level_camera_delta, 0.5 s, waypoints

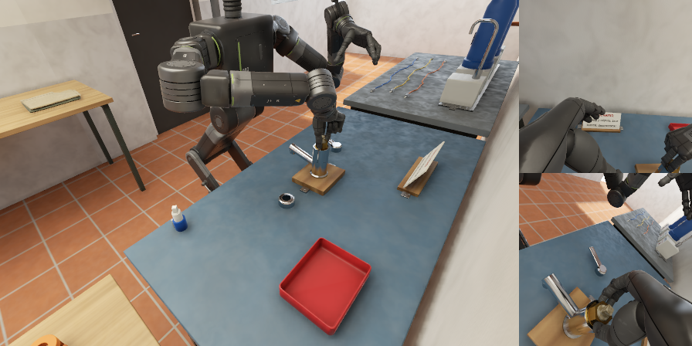R 163 404 679, 1 100 0, 49 0 87, 27, tips 14 27 124, 23 68 125, 6 68 125, -10 42 56, -22 42 51. L 300 225 896, -29 67 -68, -87 11 48, 96, tips 15 12 123, 21 -106 124, 4 -106 125, -13 -107 122, -28 -104 102. Base. Camera 546, -4 60 80, 100 7 0

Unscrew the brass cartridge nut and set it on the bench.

R500497501500393500485t502522493i499487497m500488495r499500501l501499501 L499500500500500500500 B500500500
